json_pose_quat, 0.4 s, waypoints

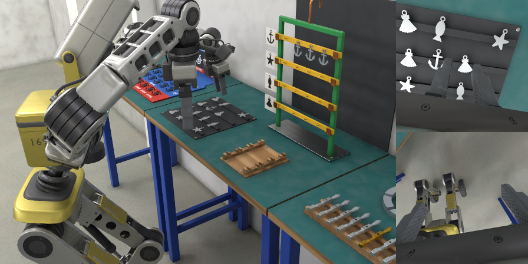R 334 -270 1120, 0 0 -100, 0 -100 0, 110. L 456 414 881, 15 8 -99, 43 -90 0, 30. Base. Camera 346 -1161 1530, 1 89 -46, 100 -4 -5
{"right": {"position": [0.334, -0.270, 1.120], "rotation": [0.001, -1.000, 0.000, 0.000], "gripper": 0.110}, "left": {"position": [0.456, 0.414, 0.881], "rotation": [0.020, -0.972, -0.219, -0.084], "gripper": 0.030}, "base": [0.000, 0.000, 0.000]}

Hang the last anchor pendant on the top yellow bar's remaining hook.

{"left": {"position": [0.428, 0.453, 0.834], "rotation": [0.002, -0.977, -0.215, -0.003]}}
